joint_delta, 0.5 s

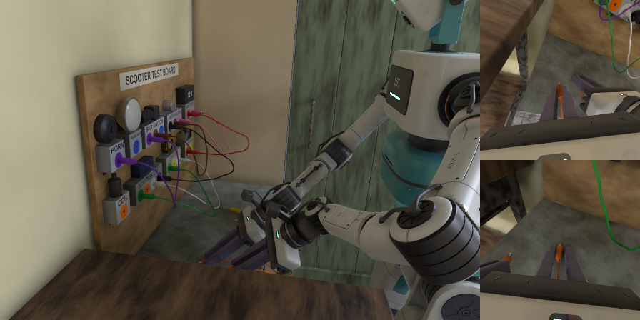R joints 39 -4 -74 65 -7 -56 65, 571 115 757, 72 20 -66, 26 -96 0, 25. L joints 50 56 -93 119 2 -53 117, 483 192 800, 70 -16 -70, 22 -88 42, 12. Torso joints 391. Base. Camera 372 909 1320, 15 -93 -33, -98 -17 3

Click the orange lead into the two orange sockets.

R499500500499500503500475 L500500500500501500500488 B500500500
